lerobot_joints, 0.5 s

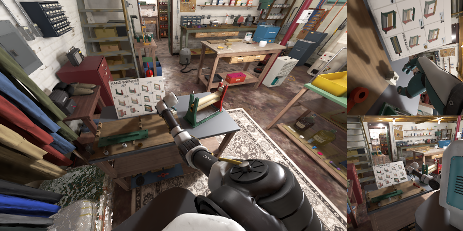R joints 36 13 66 -14 -61 -9, 618 -442 87, -2 -50 -87, 100 -4 1, 46, tips 15 16 124, 24 77 125, 6 78 125, -10 40 66, -21 39 59. Torso joints 346. Base. Head -35 43. Camera 74 -58 674, 57 -41 -71, -57 -82 1
{"j1.pos": 36.4, "j2.pos": 13.0, "j3.pos": 65.9, "j4.pos": -14.4, "j5.pos": -60.8, "j6.pos": -9.0, "grip.pos": 48, "thumb_x.pos": 15.2, "thumb_y.pos": 16.5, "thumb_z.pos": 124.3, "index_x.pos": 24.1, "index_y.pos": 77.3, "index_z.pos": 125.1, "middle_x.pos": 6.2, "middle_y.pos": 77.5, "middle_z.pos": 125.5, "ring_x.pos": -9.7, "ring_y.pos": 40.0, "ring_z.pos": 66.1, "little_x.pos": -21.0, "little_y.pos": 38.9, "little_z.pos": 59.4, "t1.pos": 345.6, "forward.pos": 0.0, "left.pos": 0.0, "turn_left.pos": 0.0, "pan.pos": -34.8, "tilt.pos": 43.5}

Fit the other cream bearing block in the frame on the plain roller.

{"j1.pos": 35.8, "j2.pos": 12.6, "j3.pos": 60.1, "j4.pos": -16.0, "j5.pos": -54.7, "j6.pos": -6.6, "grip.pos": 48, "thumb_x.pos": 14.5, "thumb_y.pos": 16.3, "thumb_z.pos": 124.3, "index_x.pos": 24.1, "index_y.pos": 77.3, "index_z.pos": 125.1, "middle_x.pos": 6.1, "middle_y.pos": 77.5, "middle_z.pos": 125.5, "ring_x.pos": -9.8, "ring_y.pos": 40.0, "ring_z.pos": 65.5, "little_x.pos": -21.5, "little_y.pos": 39.0, "little_z.pos": 58.9, "t1.pos": 345.6, "forward.pos": 0.1, "left.pos": 0.0, "turn_left.pos": 0.0, "pan.pos": -34.7, "tilt.pos": 43.5}
